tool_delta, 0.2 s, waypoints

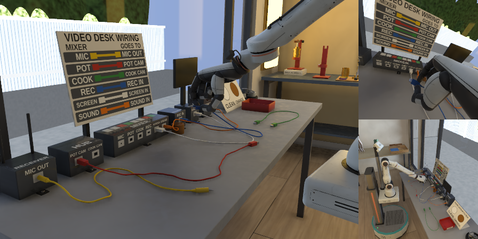R 68 234 1049, -34 94 -2, -60 -20 77, 2, tips 24 49 154, 26 81 157, 9 64 89, -14 61 79, -31 60 72. Base. Camera 372, 0 25 97, 100 0 0

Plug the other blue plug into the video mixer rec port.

R513503515500500499498t503519490i503482490m500499500r499500500l501500500 B500501500
